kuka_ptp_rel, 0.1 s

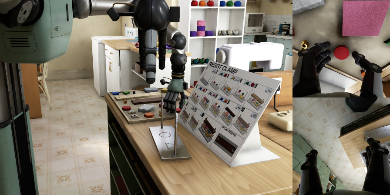R joints 150 56 -139 113 -83 29 46, 455 -370 342, 0 0 -100, 0 100 0, 126, tips 0 -75 145, 23 74 147, 0 74 147, -23 74 147. L joints 93 39 -126 85 -56 7 6, 557 300 26, -1 -2 -100, 65 76 -2, 57, tips 0 38 145, 23 -36 146, 0 -36 146, -23 -36 146. Torso joints 815. Base. Camera 471 -995 461, -4 96 -28, 100 5 0

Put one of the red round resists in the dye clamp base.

L: GRIP(42.6)
L: SET_thumb({thumb_x 0.0, thumb_y -3.6, thumb_z 0.0})
L: SET_index({index_x 0.0, index_y 3.6, index_z 0.0})
L: SET_middle({middle_x 0.0, middle_y 3.6, middle_z 0.0})
L: SET_ring({ring_x 0.0, ring_y 3.6, ring_z 0.0})
